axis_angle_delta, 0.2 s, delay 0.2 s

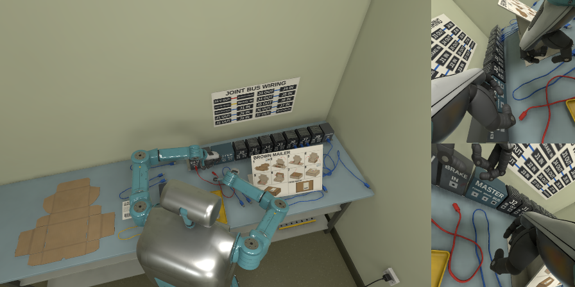R 516 -18 100, 0 1 -100, 100 1 0, 17, tips 17 25 106, 17 69 107, 6 43 74. L 553 120 149, 0 0 -100, -84 55 0, 14, tips 17 -27 106, 17 -68 108, 6 -44 74. Base. Camera -279 -291 1492, 57 27 -78, 36 -93 -5

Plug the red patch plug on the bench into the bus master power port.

right position: 0.0 0.1 0.0; rotation: -0.98 0.21 -0.06 0.1; gripper: 1.7; thumb: 0.0 0.0 0.0; index: 0.0 0.0 0.0; middle: 0.0 0.0 -0.1
left position: 0.0 0.1 0.0; rotation: -0.71 -0.66 0.26 0.1; thumb: 0.0 0.0 0.0; index: 0.0 0.0 0.0; middle: 0.0 0.1 0.0
base: 0.2 -0.2 -1.5
